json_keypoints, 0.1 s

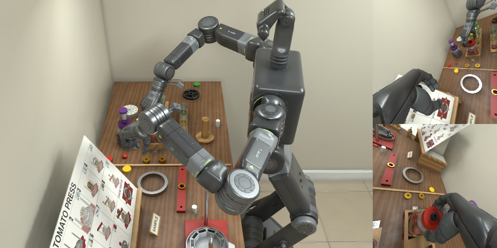R 476 -67 136, -1 0 -100, 44 90 -1, 61, tips 15 9 125, 24 84 125, 6 84 125, -10 41 61, -22 40 55. L 418 331 333, 0 0 -100, -82 57 0, 26, tips 14 -26 124, 24 -67 125, 6 -67 125, -10 -40 66, -22 -39 60. Base. Camera 111 1220 1191, 13 -77 -63, -99 -17 0
{"right": {"points": [476.5, -66.1, 256.3, 458.4, -103.0, 136.5, 493.5, -30.3, 136.0], "thumb": [14.9, 8.6, 124.5], "index": [23.9, 84.4, 125.3], "middle": [6.1, 84.2, 125.0], "ring": [-10.0, 40.9, 61.0], "little": [-22.0, 40.4, 55.2]}, "left": {"points": [418.3, 331.7, 452.7, 399.4, 344.2, 332.7, 437.0, 318.3, 332.8], "thumb": [14.4, -26.4, 124.2], "index": [23.7, -66.9, 125.4], "middle": [6.2, -67.2, 125.2], "ring": [-10.2, -39.9, 65.9], "little": [-21.6, -38.7, 59.5]}, "base": [0.0, 0.0, 0.000]}

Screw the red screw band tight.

{"right": {"points": [476.4, -65.4, 256.0, 471.5, -106.2, 136.3, 480.3, -26.3, 135.7], "thumb": [14.9, 9.1, 124.5], "index": [23.9, 84.7, 125.3], "middle": [6.2, 84.4, 125.0], "ring": [-10.1, 38.9, 63.3], "little": [-22.0, 40.4, 57.2]}, "left": {"points": [418.3, 331.5, 452.8, 399.3, 344.2, 332.8, 437.4, 318.1, 332.9], "thumb": [14.6, -26.2, 124.2], "index": [23.7, -67.0, 125.4], "middle": [6.2, -67.1, 125.3], "ring": [-10.2, -39.8, 65.9], "little": [-21.3, -38.7, 59.5]}}
